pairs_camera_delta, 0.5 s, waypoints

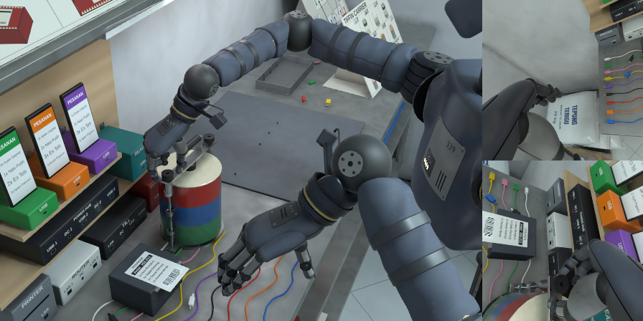R -160 28 1287, 1 73 68, -85 37 -38, 21, tips 15 22 124, 15 72 125, 7 44 73, -10 41 64, -21 39 57. L 38 160 831, -2 83 56, 100 -3 8, 96, tips 15 12 123, 21 -106 124, 4 -106 125, -13 -107 122, -28 -104 102. Base. Camera 973, 2 -83 -56

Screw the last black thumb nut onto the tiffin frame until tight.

R: position x=-1 y=+0 z=+0 rotation rx=-0.9 ry=-36.9 rz=-33.6 grip=-5 thumb thumb_x=+0 thumb_y=+4 thumb_z=+0 index index_x=+0 index_y=-5 index_z=+0 middle middle_x=+0 middle_y=+0 middle_z=+1 ring ring_x=+0 ring_y=-1 ring_z=+2 little little_x=+0 little_y=+0 little_z=+2 | L: position x=+0 y=+0 z=+0
